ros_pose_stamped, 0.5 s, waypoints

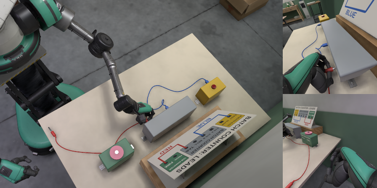R 473 -240 111, 7 55 -83, 99 5 12, 13, tips 17 27 106, 17 67 108, 6 43 74, -10 40 66, -21 39 60. L 666 245 29, 36 -18 -92, -13 -98 14, 1, tips 15 -36 105, 19 -58 107, 6 -45 63, -10 -43 55, -22 -42 51. Base. Camera 843 -118 1202, -23 35 -91, 73 68 8
right_pose: {position: {x: 0.4728, y: -0.2397, z: 0.1113}, orientation: {x: -0.646, y: -0.705, z: -0.239, w: 0.166}}
right_gripper: {position: 0.0131}
right_thumb: {thumb_x: 0.0172, thumb_y: 0.0271, thumb_z: 0.1065}
right_index: {index_x: 0.0172, index_y: 0.0670, index_z: 0.1078}
right_middle: {middle_x: 0.0063, middle_y: 0.0434, middle_z: 0.0739}
right_ring: {ring_x: -0.0097, ring_y: 0.0399, ring_z: 0.0657}
right_little: {little_x: -0.0210, little_y: 0.0387, little_z: 0.0598}
left_pose: {position: {x: 0.6657, y: 0.2451, z: 0.0288}, orientation: {x: 0.978, y: -0.050, z: 0.187, w: 0.082}}
left_gripper: {position: 0.0007}
left_thumb: {thumb_x: 0.0146, thumb_y: -0.0360, thumb_z: 0.1047}
left_index: {index_x: 0.0192, index_y: -0.0578, index_z: 0.1073}
left_middle: {middle_x: 0.0060, middle_y: -0.0455, middle_z: 0.0628}
left_ring: {ring_x: -0.0102, ring_y: -0.0434, ring_z: 0.0553}
left_little: {little_x: -0.0221, little_y: -0.0417, little_z: 0.0506}
base: {forward: 0.0000, left: 0.0000, turn_left: 0.000}

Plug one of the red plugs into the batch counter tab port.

right_pose: {position: {x: 0.4746, y: -0.2404, z: 0.1107}, orientation: {x: -0.647, y: -0.705, z: -0.239, w: 0.165}}
right_gripper: {position: 0.0138}
right_thumb: {thumb_x: 0.0169, thumb_y: 0.0272, thumb_z: 0.1065}
right_index: {index_x: 0.0172, index_y: 0.0662, index_z: 0.1076}
right_ring: {ring_x: -0.0097, ring_y: 0.0398, ring_z: 0.0648}
right_little: {little_x: -0.0210, little_y: 0.0389, little_z: 0.0592}
left_pose: {position: {x: 0.6804, y: 0.2409, z: 0.0294}, orientation: {x: 0.977, y: -0.052, z: 0.189, w: 0.083}}
left_gripper: {position: 0.0000}
left_thumb: {thumb_x: 0.0202, thumb_y: -0.0517, thumb_z: 0.0962}
left_index: {index_x: 0.0218, index_y: -0.0413, index_z: 0.0964}
left_ring: {ring_x: -0.0105, ring_y: -0.0429, ring_z: 0.0558}
left_little: {little_x: -0.0218, little_y: -0.0417, little_z: 0.0506}
base: {forward: 0.0003, left: -0.0001, turn_left: -0.001}
